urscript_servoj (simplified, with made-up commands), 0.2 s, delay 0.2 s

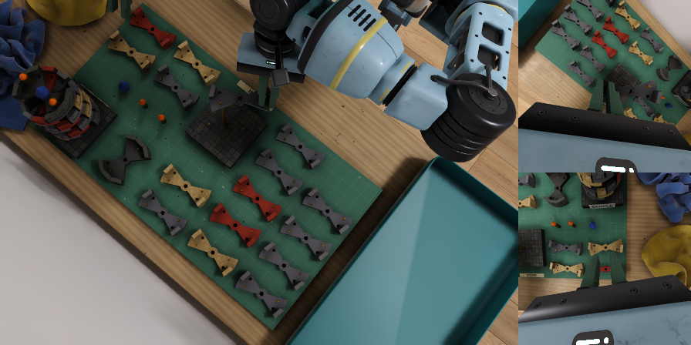R joints 137 69 -90 128 85 -81 -132, 481 -289 161, 42 8 -90, 20 -98 0, 18. L joints 150 21 -90 111 -84 101 116, 461 76 236, 38 20 -91, 47 -88 0, 7. Torso joints 345. Base. Camera 689 250 1080, -14 -12 -98, -63 77 -1
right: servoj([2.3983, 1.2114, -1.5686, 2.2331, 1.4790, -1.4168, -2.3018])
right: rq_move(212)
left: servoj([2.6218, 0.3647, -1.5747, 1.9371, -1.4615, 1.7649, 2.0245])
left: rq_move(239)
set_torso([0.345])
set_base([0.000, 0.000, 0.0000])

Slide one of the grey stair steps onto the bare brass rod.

right: servoj([2.3972, 1.2114, -1.5680, 2.2342, 1.4792, -1.4161, -2.3010])
left: servoj([2.6046, 0.2017, -1.5948, 1.8053, -1.4585, 1.7768, 2.1519])
left: rq_move(255)
